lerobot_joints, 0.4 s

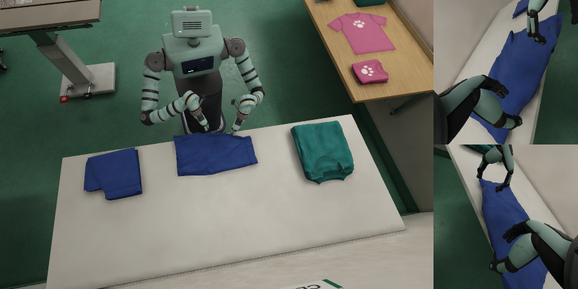R joints 64 36 -41 127 96 -132 110, 440 -49 88, -16 0 -99, 94 31 -15, 50, tips 13 8 104, 17 71 105, 4 71 105. L joints 53 28 -14 111 97 -132 58, 516 122 88, -13 5 -99, -77 63 13, 50, tips 12 -8 104, 17 -71 105, 3 -71 105. Torso joints 170. Base. Camera 997 -114 1147, -36 9 -93, 26 97 0
{"right_j1.pos": 64.4, "right_j2.pos": 36.4, "right_j3.pos": -41.4, "right_j4.pos": 126.6, "right_j5.pos": 95.7, "right_j6.pos": -131.6, "right_j7.pos": 109.6, "right_grip.pos": 62, "right_thumb_x.pos": 12.6, "right_thumb_y.pos": 8.1, "right_thumb_z.pos": 104.4, "right_index_x.pos": 17.4, "right_index_y.pos": 70.7, "right_index_z.pos": 105.4, "right_middle_x.pos": 3.8, "right_middle_y.pos": 70.7, "right_middle_z.pos": 104.8, "left_j1.pos": 52.5, "left_j2.pos": 28.4, "left_j3.pos": -13.7, "left_j4.pos": 110.9, "left_j5.pos": 96.5, "left_j6.pos": -132.0, "left_j7.pos": 57.8, "left_grip.pos": 62, "left_thumb_x.pos": 12.3, "left_thumb_y.pos": -8.1, "left_thumb_z.pos": 104.4, "left_index_x.pos": 17.4, "left_index_y.pos": -70.5, "left_index_z.pos": 105.4, "left_middle_x.pos": 3.5, "left_middle_y.pos": -70.5, "left_middle_z.pos": 105.4, "t1.pos": 169.8, "forward.pos": 0.0, "left.pos": 0.0, "turn_left.pos": 0.0}

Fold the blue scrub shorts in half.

{"right_j1.pos": 60.9, "right_j2.pos": 30.8, "right_j3.pos": -38.4, "right_j4.pos": 126.7, "right_j5.pos": 91.5, "right_j6.pos": -127.0, "right_j7.pos": 92.4, "right_grip.pos": 62, "right_thumb_x.pos": 12.7, "right_thumb_y.pos": 7.8, "right_thumb_z.pos": 104.4, "right_index_x.pos": 17.4, "right_index_y.pos": 71.0, "right_index_z.pos": 105.4, "right_middle_x.pos": 3.8, "right_middle_y.pos": 70.9, "right_middle_z.pos": 104.8, "left_j1.pos": 51.5, "left_j2.pos": 26.2, "left_j3.pos": -9.4, "left_j4.pos": 108.2, "left_j5.pos": 100.2, "left_j6.pos": -130.4, "left_j7.pos": 42.7, "left_grip.pos": 62, "left_thumb_x.pos": 12.4, "left_thumb_y.pos": -8.5, "left_thumb_z.pos": 104.4, "left_index_x.pos": 17.4, "left_index_y.pos": -70.7, "left_index_z.pos": 105.4, "left_middle_x.pos": 3.5, "left_middle_y.pos": -70.7, "left_middle_z.pos": 105.4, "t1.pos": 169.4, "forward.pos": 0.0, "left.pos": -0.1, "turn_left.pos": 0.0}
